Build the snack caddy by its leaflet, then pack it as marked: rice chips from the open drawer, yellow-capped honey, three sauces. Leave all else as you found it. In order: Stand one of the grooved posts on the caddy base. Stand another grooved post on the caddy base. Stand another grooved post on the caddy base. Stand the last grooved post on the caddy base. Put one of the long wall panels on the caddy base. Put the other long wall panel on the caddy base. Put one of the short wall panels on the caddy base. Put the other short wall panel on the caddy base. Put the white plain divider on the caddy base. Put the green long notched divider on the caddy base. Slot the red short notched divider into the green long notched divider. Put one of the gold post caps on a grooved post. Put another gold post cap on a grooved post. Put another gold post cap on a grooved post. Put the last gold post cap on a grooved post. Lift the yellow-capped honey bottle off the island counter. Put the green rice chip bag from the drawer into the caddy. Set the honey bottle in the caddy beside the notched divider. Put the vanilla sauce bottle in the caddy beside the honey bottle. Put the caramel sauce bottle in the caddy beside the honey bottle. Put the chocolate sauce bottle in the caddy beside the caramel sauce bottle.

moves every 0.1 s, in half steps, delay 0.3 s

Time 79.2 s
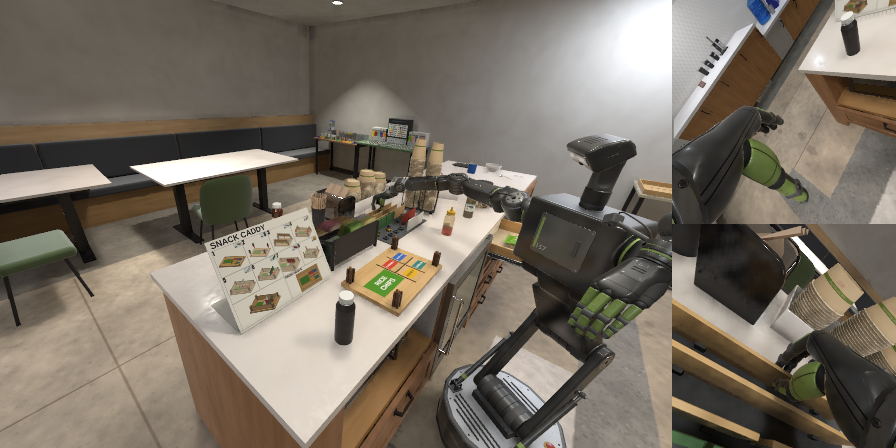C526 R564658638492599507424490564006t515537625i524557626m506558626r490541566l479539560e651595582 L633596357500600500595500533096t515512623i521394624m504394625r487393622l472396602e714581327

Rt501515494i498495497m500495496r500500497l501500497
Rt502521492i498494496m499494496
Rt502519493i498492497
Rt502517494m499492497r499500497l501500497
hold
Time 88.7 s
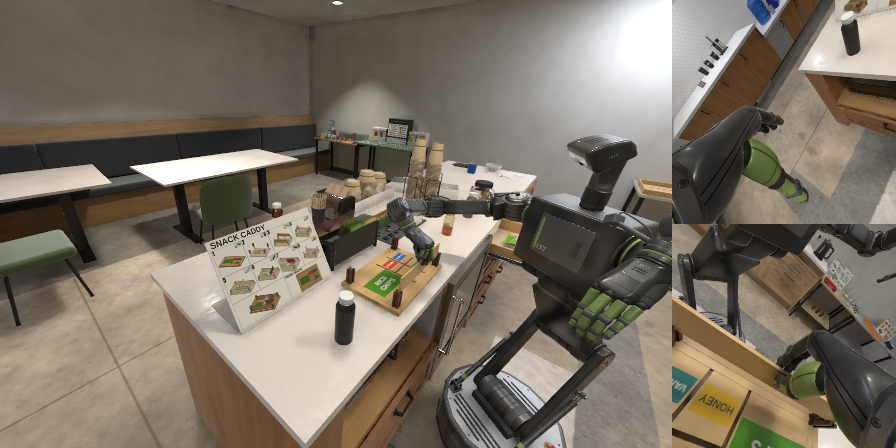C526 R586642476507600494578491438001t515539625i524555626m506555626r490543556l478541551e611612543 L633597357500600500595500533096t515512623i521394624m504394625r487393622l472396602e714581327

R502538499
R502534499
R502526501
R502518501
R502508499
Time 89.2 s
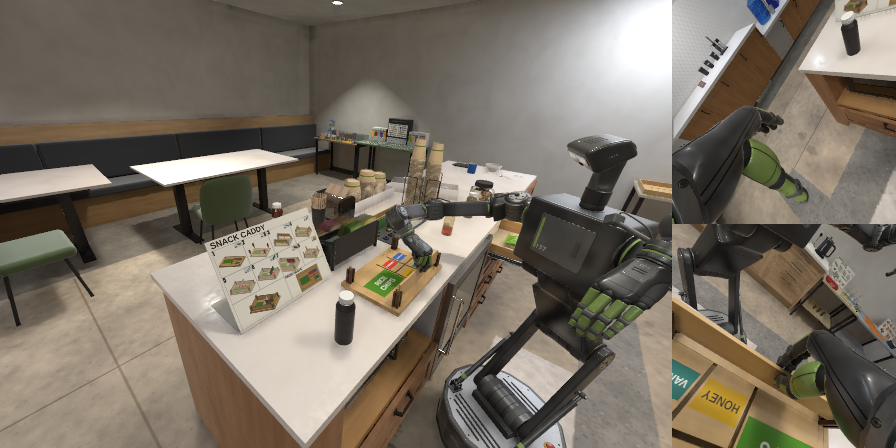C526 R586652476507600494578491438001t515539625i524555626m505555625r490543556l478542551e612616543 L633597357500600500595500533096t515512623i521394624m504394625r487393622l472396602e714581327

hold
hold
Rt501512496i499493498m500494498
R501498502t500504499i500498499m500498499
Rt500499500i500501500m500501500
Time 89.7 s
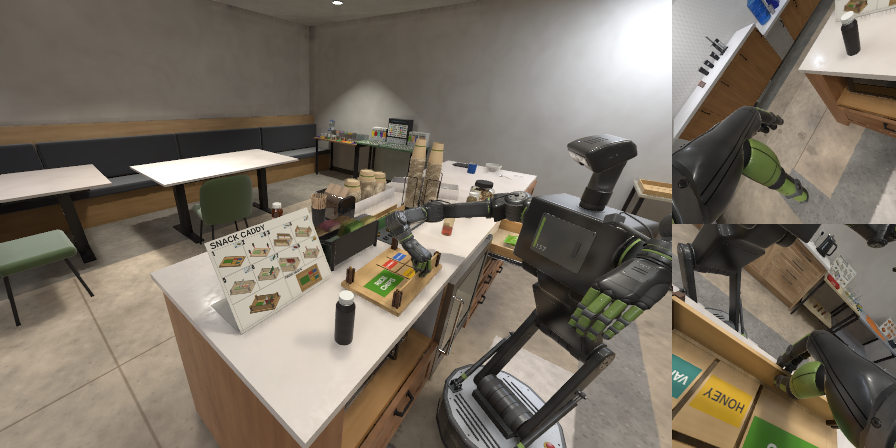C526 R586655476507600494578491438001t515539625i524555626m505555625r490543556l478542551e613617543 L633597357500600500595500533096t515512623i521394624m504394625r487393622l472396602e714581327

R502496501t500497500i500503500m500503500
R502486501t500495500i500505500m500505500
R502474501t500490499i500510499m500510499r500498503l501498503
R502456501t500492500i500507500m500506500r500499503l500499503
R502440506500502500500m501504500r500498507l501498506e492472502
R499434523502512499500t500499500r500500504l500499503e502468520
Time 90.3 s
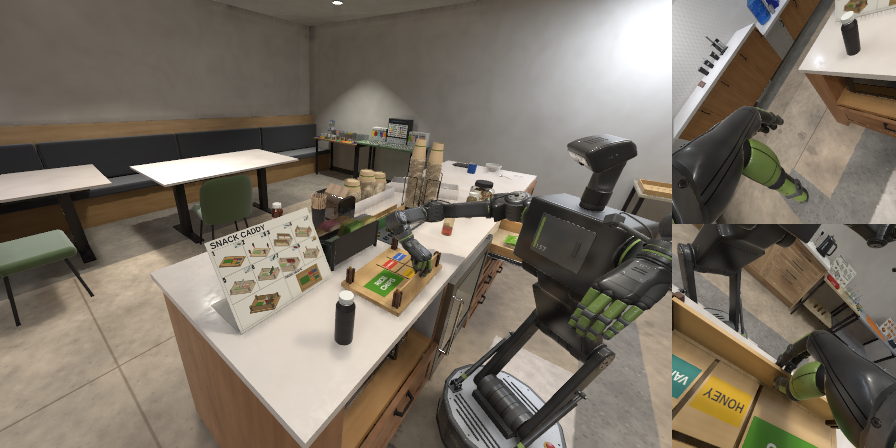C526 R586653476507600494578491438009t515535625i524559626m506559625r490543556l478542551e612617543 L633597357500600500595500533096t515512623i521394624m504394625r487393622l472396602e714581327

R499440544502524499500i500499500r500500504l500500502e517472543
R499460559502532499500r500500502l501499503
R498480563502536499500r500500502
R496490564502538499500r500500502
R496490564502538501500r500500501l500500501
